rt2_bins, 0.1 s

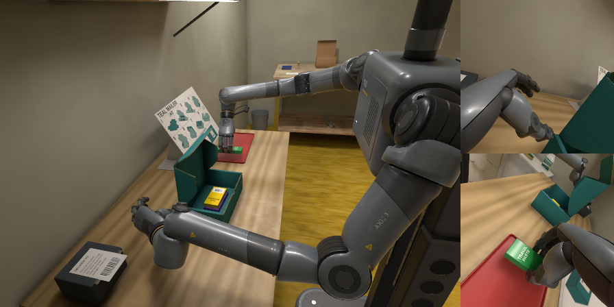R 585 -356 935, 0 0 -100, -6 100 0, 35, tips 17 19 124, 26 71 125, 6 71 125, -15 70 121. L 682 148 993, 13 -90 -41, -98 -6 -19, 75, tips 17 -1 124, 28 -92 125, 6 -92 124, -17 -93 121. Base. Camera 317 685 1506, 22 -85 -49, -97 -22 -4

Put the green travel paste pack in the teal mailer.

0 124 134 135 128 128 118 201 128 128 128 128 128 128 128 128 128 128 128 128 128 128 128 128 128 128 56 128 128 128 128 128 128 128 128 128 128 128 128 128 128 128
